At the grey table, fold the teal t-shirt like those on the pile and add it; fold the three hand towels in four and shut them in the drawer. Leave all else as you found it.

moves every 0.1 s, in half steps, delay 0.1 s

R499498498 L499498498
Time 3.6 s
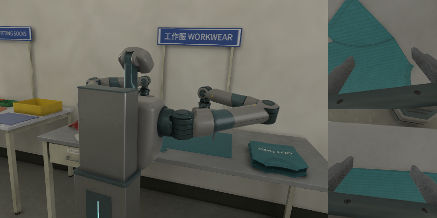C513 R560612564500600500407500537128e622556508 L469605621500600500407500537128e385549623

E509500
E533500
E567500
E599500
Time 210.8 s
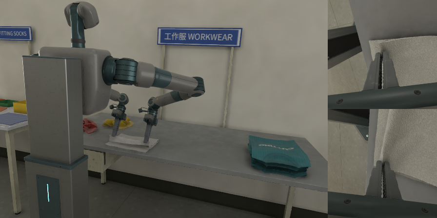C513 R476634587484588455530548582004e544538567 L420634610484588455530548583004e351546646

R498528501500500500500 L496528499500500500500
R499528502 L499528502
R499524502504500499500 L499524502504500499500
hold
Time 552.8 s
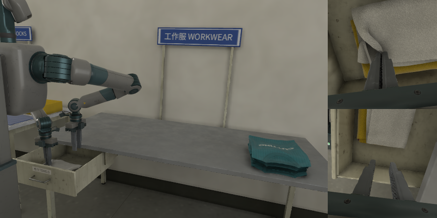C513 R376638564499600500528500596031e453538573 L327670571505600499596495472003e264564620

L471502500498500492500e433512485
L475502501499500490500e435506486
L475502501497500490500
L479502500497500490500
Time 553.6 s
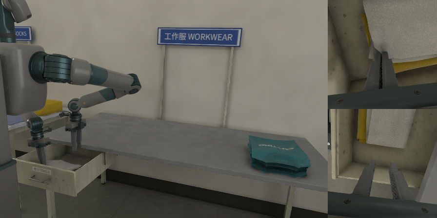C513 R376638564500600500528500596031e453538573 L319671572515599495595484472003e246565615

hold
hold
L498498501500500500518
L496494501500500500520
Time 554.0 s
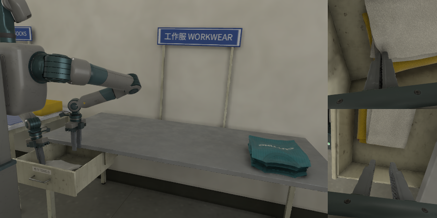C513 R376638564500600500528500596031e453538573 L319671572517598495594483472003e245565615

L492486500501500502500
L488476502501500504503
L487464504502500508500
L489454505503500510500
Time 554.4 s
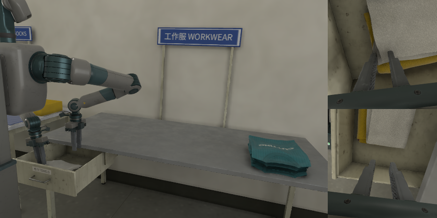C513 R375638564500600500528500596031e453538573 L317669572515599495595484472026e244563616

L492442507505500509500
L495432510503500510504
L496426516503500510500
L497424520503500512503
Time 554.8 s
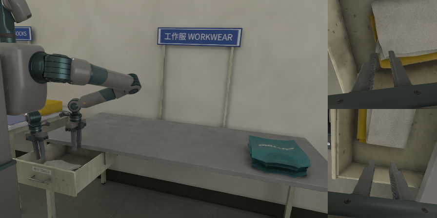C513 R376638564500600500528500596031e453538573 L316659574510599497595490472030e246556620

L496428522503500510500
L493430527503500510500
L487434535
L482438543502500506505
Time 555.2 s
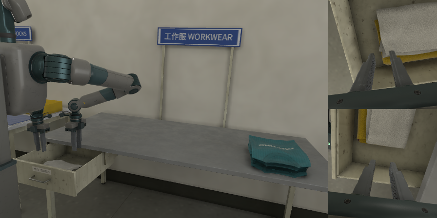C513 R376638564500600500528500596031e453538573 L315646578505600499596495472033e247546624

L475444549502500506500
L473450550
L473458550501500504500
L473464548501500504500
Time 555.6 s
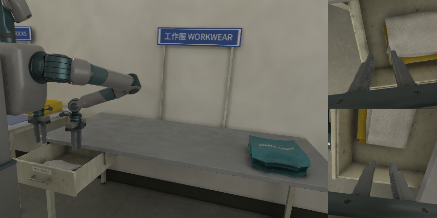C513 R376638564500600500528500596031e453538573 L311637587502600500596498472038e241535625

L477472542
L481478535501500502503
L487486520
L495492510501500502500
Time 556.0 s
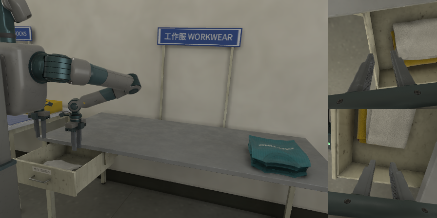C513 R375638564500600500528500596031e453538573 L307632594501600500596499472041e236528624

L498498501
hold
hold
hold
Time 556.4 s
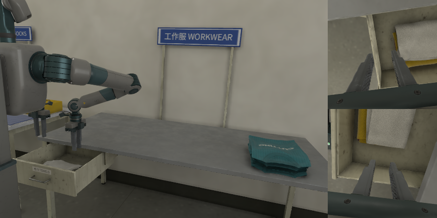C513 R376638564500600500528500596031e453538573 L307632595500600500596500472041e236528624

hold
R491500492498500501500 L497494503
R481500487496500501500 L494490508500498500503
R469498480494500502500 L489486514
R461498474494500502500 L484484517500496500500
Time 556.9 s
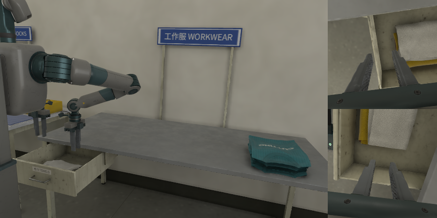C513 R373638562499600499528502596031e451539574 L306631596500600500596500472044e235527624

R455498468494500502500 L482480522500496500500
R449500463492500502500 L481476527500494500503
R444498460490500503500e451524525 L479474529500494500500
R441500455490500503500e447526526 L478472532500494500503
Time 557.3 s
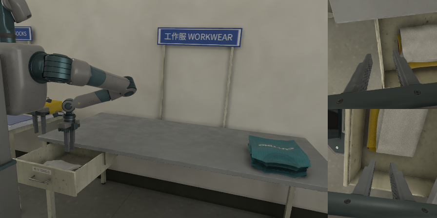C513 R365638556498600494528506596031e444544578 L302628601500600500597500475047e229523622

R438498452490500503500 L477472534500492500500
R436498448490500503497 L475470537500492500503
R434500447490500503500 L473468537500492500500
R433504445 L474468539500492500503
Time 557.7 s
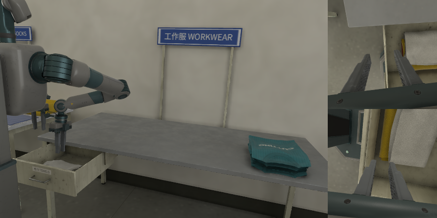C513 R355638549497599489528511595028e436548581 L299624606500600500598500479053e225519620

R430512441e421552515 L477466540502492501500
R427518438e414558511 L477466542502492501500
R430526440e416562504 L477466542500492500500
R438532439e423566494 L479468542500492500505
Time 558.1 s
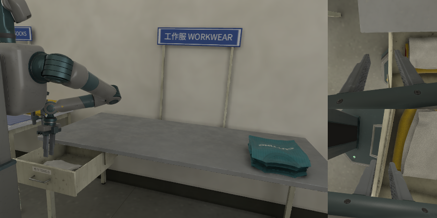C513 R342641538496599487528514595028e419560583 L294617614500600500599500484056e217513616

R451538448502500501500e435562486 L480472537500492500500
R463540455508500498500e441558484 L483474534501492502504
R477544463517500495500e438558481 L486478529501490502500
R485548471527500492500e429560477 L487480527500490500500
